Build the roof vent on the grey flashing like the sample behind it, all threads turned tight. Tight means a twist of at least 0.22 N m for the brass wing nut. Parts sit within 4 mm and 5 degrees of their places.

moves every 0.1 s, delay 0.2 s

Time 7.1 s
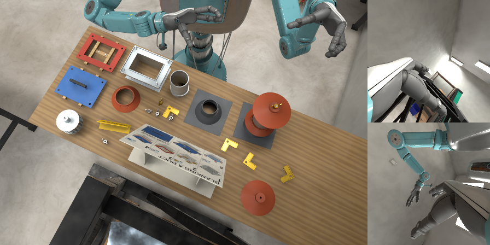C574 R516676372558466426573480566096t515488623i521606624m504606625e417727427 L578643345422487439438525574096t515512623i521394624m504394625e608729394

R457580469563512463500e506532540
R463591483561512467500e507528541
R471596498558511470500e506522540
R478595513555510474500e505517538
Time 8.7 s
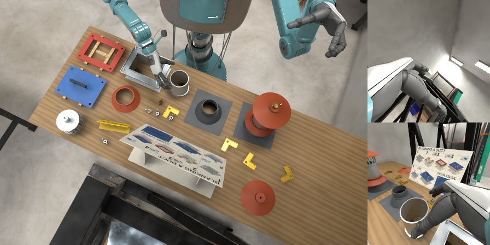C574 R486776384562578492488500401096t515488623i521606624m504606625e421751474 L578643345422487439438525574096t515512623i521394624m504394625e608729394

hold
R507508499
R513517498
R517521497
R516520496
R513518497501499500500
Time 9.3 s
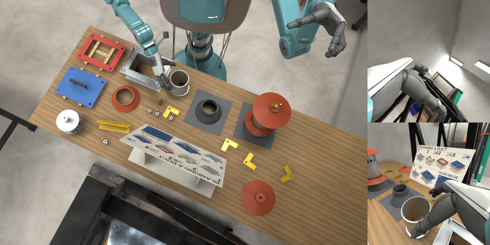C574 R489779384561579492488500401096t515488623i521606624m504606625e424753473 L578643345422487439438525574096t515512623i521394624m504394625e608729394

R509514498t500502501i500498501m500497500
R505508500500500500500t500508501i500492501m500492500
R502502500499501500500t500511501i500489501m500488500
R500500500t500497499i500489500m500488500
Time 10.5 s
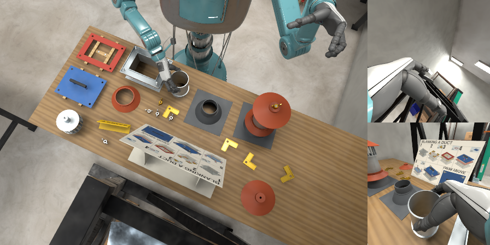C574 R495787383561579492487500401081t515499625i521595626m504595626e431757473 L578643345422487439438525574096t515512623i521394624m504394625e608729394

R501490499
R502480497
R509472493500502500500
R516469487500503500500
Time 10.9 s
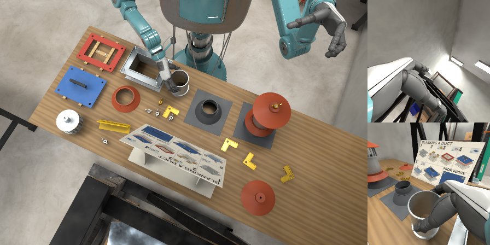C574 R495786383561579492487500401081t514499625i521594626m504595626e431757473 L578643345422487439438525574096t515512623i521394624m504394625e608729394

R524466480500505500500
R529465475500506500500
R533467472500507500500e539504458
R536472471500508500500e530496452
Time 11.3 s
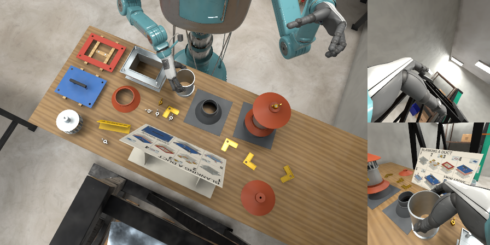C574 R503772376561579489482500402081t514499625i521594626m504595626e438759465 L578643345422487439438525574096t515512623i521394624m504394625e608729394

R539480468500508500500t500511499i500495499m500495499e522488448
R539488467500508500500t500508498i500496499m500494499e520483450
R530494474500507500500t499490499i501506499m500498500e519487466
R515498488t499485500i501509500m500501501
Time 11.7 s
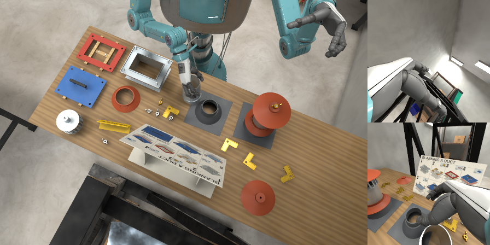C574 R517762365559579483472501404059t516514626i520584627m504592625e451758445 L578643345422487439438525574096t515512623i521394624m504394625e608729394

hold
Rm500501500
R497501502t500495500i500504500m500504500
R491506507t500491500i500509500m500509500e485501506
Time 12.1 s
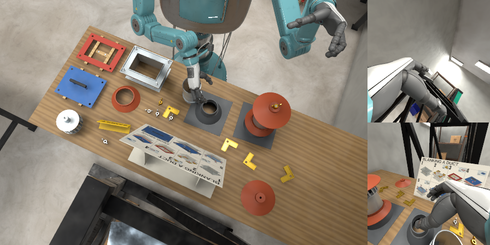C574 R525760358558579480466501406072t515504625i521590626m504590626e457755436 L578643345422487439438525574096t515512623i521394624m504394625e608729394

R482513515500499500500t500487499i500513499m500514500e474503515
R471519524500498500500t501489498i500510498m500512499e466506528
R465523529500498499500e461505538
R463524531499498499500t500497499i500502499
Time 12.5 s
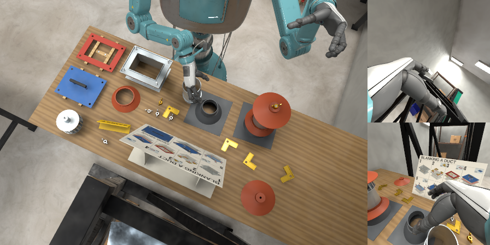C574 R519764362558579480467500406095t515492624i521602625m504602626e451755439 L578643345422487439438525574096t515512623i521394624m504394625e608729394

R466523529499498499500
R473518522500498500500
R482512515
R491506507
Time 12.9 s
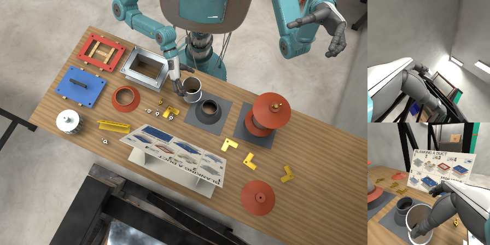C574 R504773375560578481470500405096t515488623i521605624m504606625e435756456 L578643345422487439438525574096t515512623i521394624m504394625e608729394

hold
hold
hold
hold
hold
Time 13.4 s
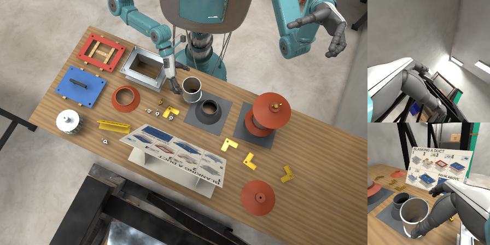C574 R501775377560578481470500405096t515488623i521605624m504606625e430755461 L578643345422487439438525574096t515512623i521394624m504394625e608729394

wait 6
R506508498499500498500
R512516496499500497500
R515521496499500496500
R514521495498499497500
R511518496499499498500
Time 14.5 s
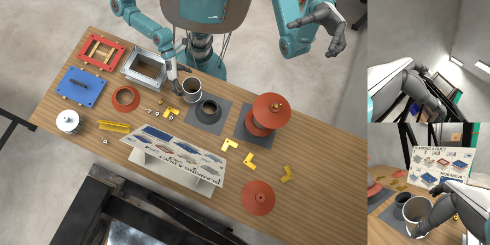C574 R504780376562576481470500404096t515488623i521605624m504606625e432756462 L578643345422487439438525574096t515512623i521394624m504394625e608729394

R509514497t500508501i500493501m500496500
R505508499t500510501i500490501m500490500
R502503500500501500500t500509501m500487501
R500500500t500507500i500493500m500494500
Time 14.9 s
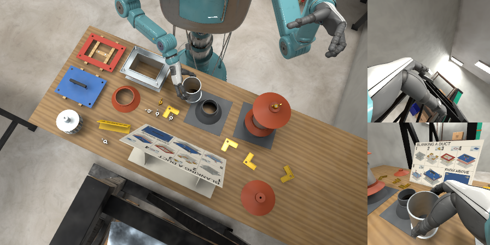C574 R509787375564574481471500404095t515492624i521601625m504604625e437759463 L578643345422487439438525574096t515512623i521394624m504394625e608729394

Rt500506500i500495500m500494500
Rt500505501i500496501m500499500
Rt500513501i499492501m500496500
Rt501521501i499487501m500494500
Rt501523501i499485501m500493500
Rt501523500i500484501m500492500
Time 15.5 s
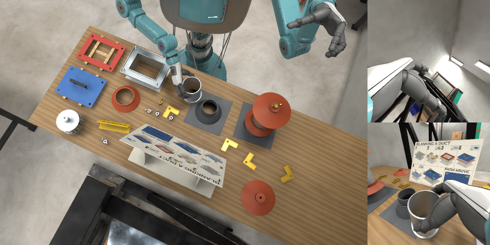C574 R509787375564574480471500404080t515500624i521594625m504595625e438759463 L578643345422487439438525574096t515512623i521394624m504394625e608729394

hold
R500498500
R501490500e497499496
R501479499e497498492
R503469496e500498487
R506462493e505498481
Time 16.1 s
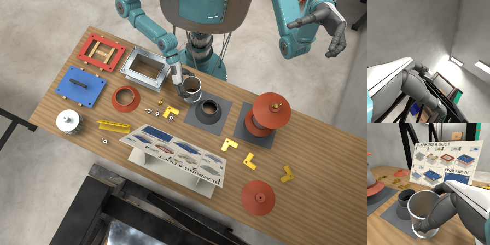C574 R509784375564574480471500404079t514500624i521594625m504594625e437759462 L578643345422487439438525574096t515512623i521394624m504394625e608729394

R512456488500501501500e512498472
R518454482500502501500e521497463
R527464474501503501500e531495456
R533478467502504502500e532489451
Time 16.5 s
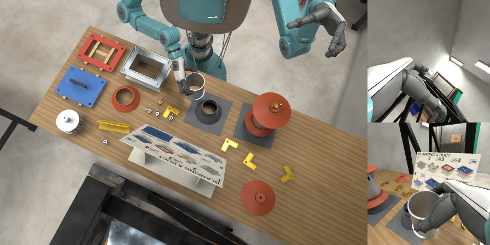C574 R513768371563575479469500405079t514500624i521594625m504594625e439758455 L578643345422487439438525574096t515512623i521394624m504394625e608729394

R534490466501504503500t503523500e532486456
R530499469501504502500e531488469
R519510480500503501500e522495487
R509515491e510500499
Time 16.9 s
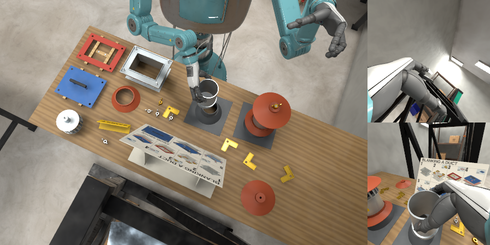C574 R527760358560577478464501407079t515500624i521594625m504594625e453754436 L578643345422487439438525574096t515512623i521394624m504394625e608729394

R502512498500501500500
hold
R500501500
hold
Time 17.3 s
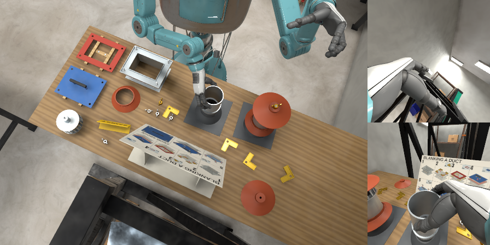C574 R530764354559578477462501407079t515500624i521594625m504594625e459753433 L577643345422487439438525574096t515512623i521394624m504394625e608729394

hold
hold
R500505500
R500511500
R499515501
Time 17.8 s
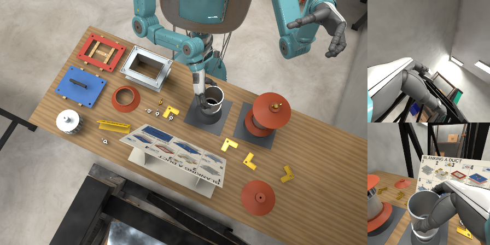C574 R530765354559578477462501407079t515500624i521594625m504594625e459753433 L578643345422487439438525574096t515512623i521394624m504394625e608729394

R499515501
R500516501
R500516500
R500510500
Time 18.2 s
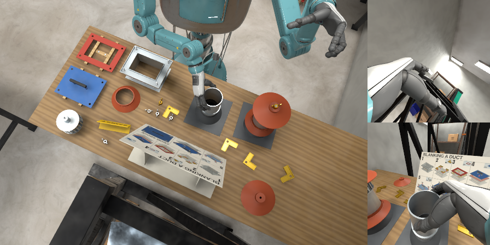C574 R530769354559578477462501407079t515500624i521594625m504594625e459754435 L578643345422487439438525574096t515512623i521394624m504394625e608729394

hold
hold
hold
R500500500500501500500t501511501i499492501m500496500
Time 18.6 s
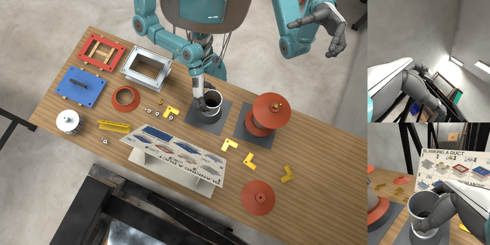C574 R530775354559578477462501407079t515500624i521594625m504594625e459755437 L578643345422487439438525574096t515512623i521394624m504394625e608729394

Rt500499500i500499500m500499500
R500500500500501500500i500501500m500501500
Rt500499500i500502500m500502500
Rt500499500i500502500m500503500
R499498501t500501500i500501500m500501500
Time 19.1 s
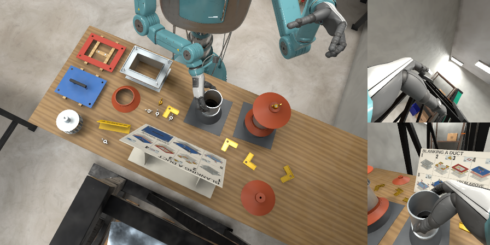C574 R530775354558577476461501408083t515497624i521596625m504595625e459755437 L578643345422487439438525574096t515512623i521394624m504394625e608729394

R494490503t500495500i500505500m500505500
R486481505t500491499i500507500m500510500e485498498
R475477508501501501500i500505500
R466479509502502502500i500504499
R456486510504505504500
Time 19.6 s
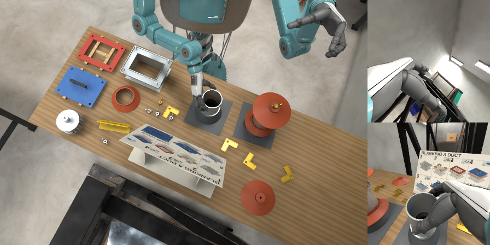C574 R528771355558577476461501408095t515492624i521602625m504601625e457755437 L578643345422487439438525574096t515512623i521394624m504394625e608729394

R449493511505508506500e473497507
R446496511505510507500e472496508
R445498510506510507500e473495508
R445501510506510507500e474494510
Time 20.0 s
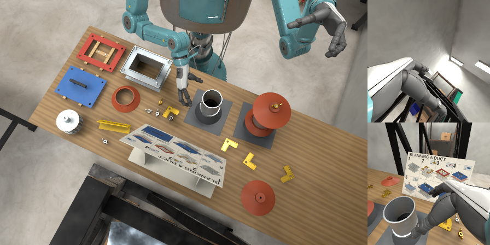C574 R510764359552582475454502411096t515488623i521604625m504606625e446754439 L578643345422487439438525574096t515512623i521394624m504394625e608729394

R446504510506510507500e474494512
R446508510506510507500e475494514
R447513509506510507500e476494517
R449518509505510507500e477494519
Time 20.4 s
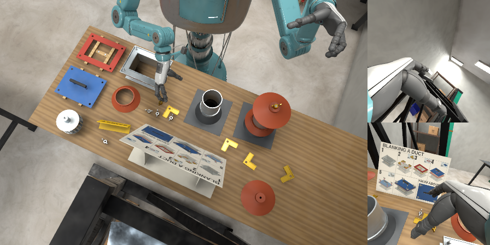C574 R489764362541587475443504418096t515488623i521604625m504606625e434752443 L578643345422487439438525574096t515512623i521394624m504394625e608729394

R450522509505509507500
R451526509505509506500
R453528508505509506500
R454530508504508506500
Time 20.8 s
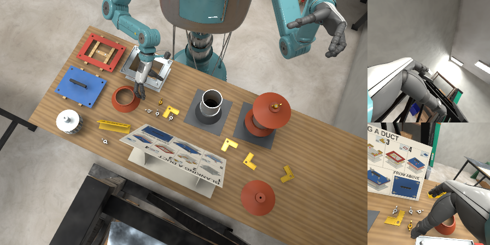C574 R463772367528593477430503429096t515488623i521604625m504606625e424749451 L578643345422487439438525574096t515512623i521394624m504394625e608729394

R454531508504508506500e487494515
R455530508505508506500e488494512
R458528508504508505500e492495509
R467522506503506504500
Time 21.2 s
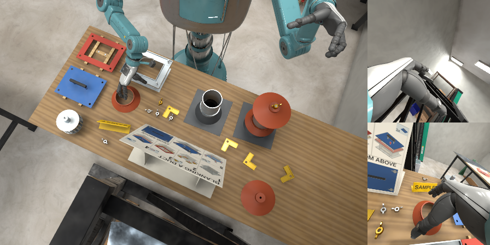C574 R442785370517597481422501438096t515488623i521604625m504606625e418747458 L578643345422487439438525574096t515512623i521394624m504394625e608729394

R478515504502504503500
R489508502501502502500
hold
R500500500
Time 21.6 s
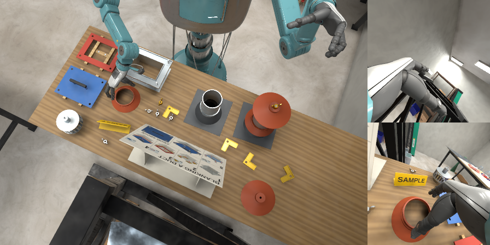C574 R428794372510598484416499445096t515488623i521604625m504606625e415746461 L578643345422487439438525574096t515512623i521394624m504394625e608729394

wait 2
R502507498
R503515496
R503519496
R503518496
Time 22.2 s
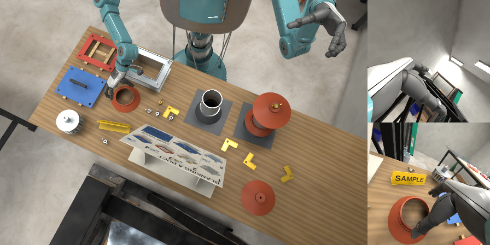C574 R427795372509598484416499446096t515488623i521604625m504606625e416746461 L578643345422487439438525574096t515512623i521394624m504394625e608729394

R502516497500499500500
R502512497t500502501i500498501m501497500
R501507499t500508501i500492500m501492500
R500502500500501500500t500511501i500490500m500488500
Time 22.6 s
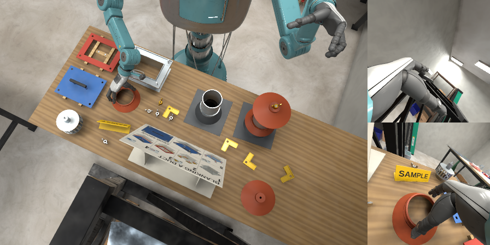C574 R428804370509598485416499445096t515488623i521604625m504606625e419749460 L578643345422487439438525574096t515512623i521394624m504394625e608729394

Rt500503501i500501500m500499500
R500500500t500510504i499498502m500501501
Rt500516505i499492503m500499501
Rt500516503i499488503m500495501
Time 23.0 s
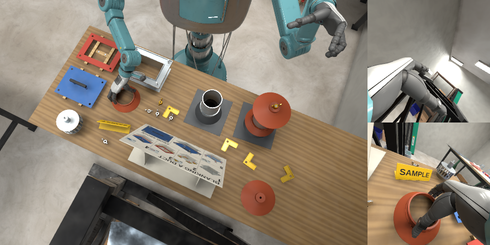C574 R429805370509598485416499446094t515490622i521599625m504599625e420749460 L578643345422487439438525574096t515512623i521394624m504394625e608729394

Ri500487502m500493500
Rm500494500
R500500500m500495500 L499501499t500498501i500502501m500503500
R501491500t500516503i499490502 L497508493502500499500t500492501i500508501m500508500
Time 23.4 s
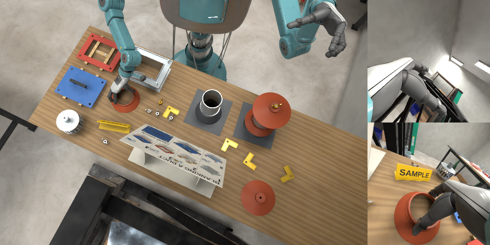C574 R429805370509598484416499446092t515493624i521600626m504600626e420749460 L578643345422487439438525574096t515512623i521394624m504394625e608729394

R504481498500499500500 L494517486503500498500t500494501i500507501m500501500
R511475494500496500500e494494493 L490527478505500496500t500490502i500507501m500505500
R520473490500492500500 L487535471507500495500t500498500i500501500m500502500
R531472485500487500500 L485540468508501495500t500497500i500503500m500505500
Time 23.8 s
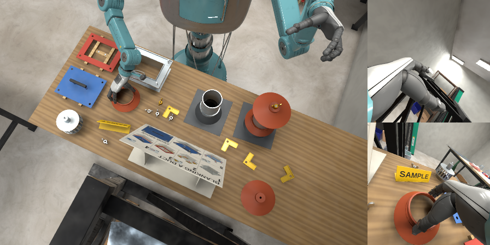C574 R429802370509598485416499445091t515494625i521600626m504600626e420749460 L576646342422489439438524575090t515506624i521402626m504399625e607731395

R540472481500484500500 L485542468508501495500t500499499m500505500
R544472479500483500500 L484544472508500495500t500490501i500506501
R545472479500483500500 L483547477508500495500t500499500i500501500m500502500
R544472480500483500500 L483549485507500495500m500501500
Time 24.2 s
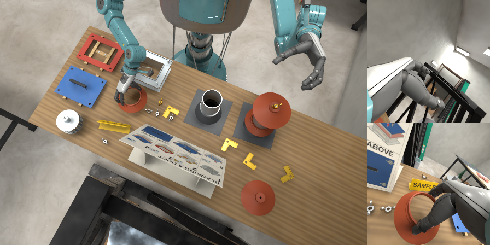C574 R439792365511598486425499434091t515494625i521600626m504600626e420747453 L571661331421500439440521577083t515502625i521405626m504402625e605737399

R544471479500483500500e511493469 L482550493506500496500i500498499
R544471479500482499500 L482551502505500497500
R543471479500482499500 L482551510504501497500e496524532
R543471480500483500500 L483549518503501498500e497524537
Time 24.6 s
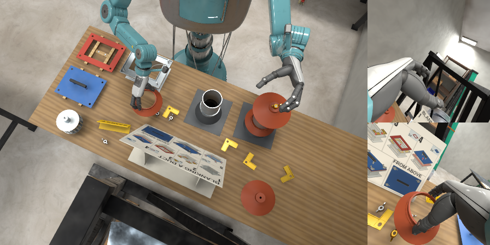C574 R461778356514599490446499416091t515494625i521600626m504600626e426746441 L563684322421513440442516580079t515499625i521406626m504405625e601745406

R544471480500483500500 L484547524502500499500e494524542
R544472480500483499500 L485545528502500499500
R544471479500483499500 L485543531
R544471479499483500500t499515502i500488502m501495500 L486542534e499515553
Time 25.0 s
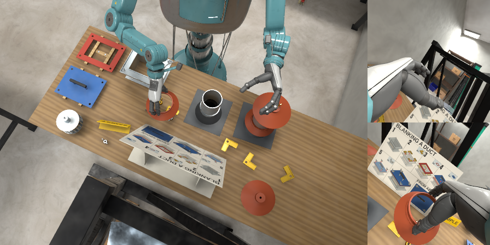C574 R480766348516599494470499405091t515494625i521600626m504600626e433741427 L556706329422518441442514581079t515500625i521406625m504405625e598756422

R545472482499483500500 L486542534e505510553
R549478490500483500500 L488543533502500499500e509504550
R551486501500483499500 L489544532503501498500e509500547
R550496514499485499500 L492546529504501497500e507498544
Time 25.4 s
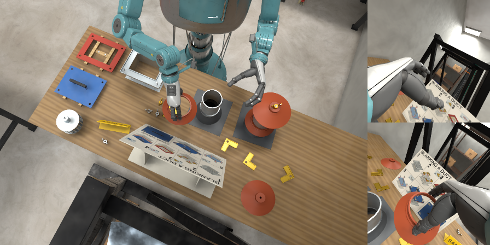C574 R499754340517598498495499400091t514493624i521599626m504600626e444733415 L550724342422519441442514581079t515500625i521406625m504405625e597763444

R547504524499487500500 L495548527506501496500e507496539
R542509528500489500500t502516503i499490502m500496500 L498550523508501494500e507494532
R535512527500491499500 L502551519510501493500e508494524
R523515518500495499500 L506551514512501492500e510494515
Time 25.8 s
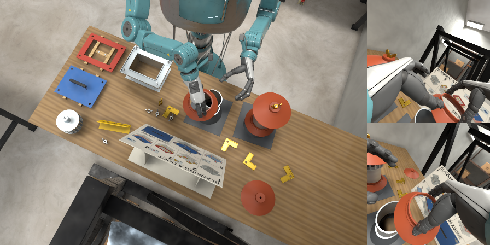C574 R520751345517598502517499402091t514493624i522599626m505600625e454732411 L546743355422526443443511582079t515500625i521406625m504406625e599762463

R511517509501498500500 L508551511513501491500e512495507
R504511503 L509549509514501491500e512496502
L508545507513500491500e509498498
L498535500509500494500e498503493
